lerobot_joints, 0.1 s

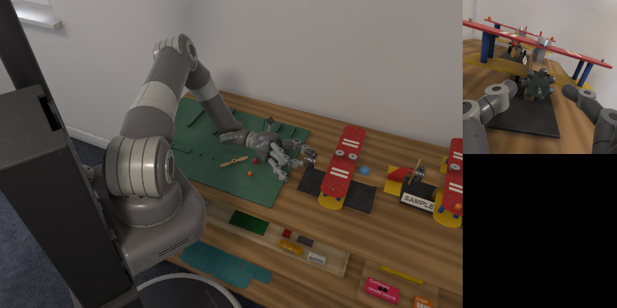R joints -54 78 -21 92 -91 92 -150, 601 60 854, 46 -89 2, -87 -44 23, 63, tips 0 -45 176, 30 125 157, 0 42 177, -30 124 158. Torso joints 772. Base. Camera -50 -518 1636, 40 63 -67, 84 -55 -2
{"j1.pos": -54.0, "j2.pos": 77.9, "j3.pos": -21.0, "j4.pos": 91.6, "j5.pos": -90.8, "j6.pos": 91.6, "j7.pos": -149.6, "grip.pos": 42, "thumb_x.pos": 0.0, "thumb_y.pos": -44.6, "thumb_z.pos": 175.8, "index_x.pos": 30.3, "index_y.pos": 125.2, "index_z.pos": 156.6, "middle_x.pos": 0.0, "middle_y.pos": 42.0, "middle_z.pos": 177.5, "ring_x.pos": -30.3, "ring_y.pos": 123.7, "ring_z.pos": 157.9, "t1.pos": 772.5, "forward.pos": 0.0, "left.pos": 0.0, "turn_left.pos": 0.0}

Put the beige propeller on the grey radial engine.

{"j1.pos": -54.7, "j2.pos": 77.4, "j3.pos": -21.0, "j4.pos": 91.6, "j5.pos": -90.5, "j6.pos": 92.3, "j7.pos": -150.3, "grip.pos": 42, "thumb_x.pos": 0.0, "thumb_y.pos": -44.9, "thumb_z.pos": 175.8, "index_x.pos": 30.3, "index_y.pos": 124.4, "index_z.pos": 157.1, "middle_x.pos": 0.0, "middle_y.pos": 42.4, "middle_z.pos": 177.6, "ring_x.pos": -30.3, "ring_y.pos": 125.0, "ring_z.pos": 156.7, "t1.pos": 772.4, "forward.pos": 0.0, "left.pos": 0.0, "turn_left.pos": 0.0}
